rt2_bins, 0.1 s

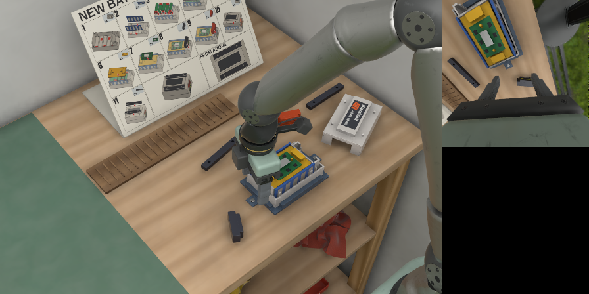R 441 55 93, 0 0 -100, -95 32 -1, 69. Base. Camera -104 582 1065, 51 -41 -75, -63 -78 0

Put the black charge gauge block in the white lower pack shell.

0 125 141 122 128 128 118 95 128 128 128
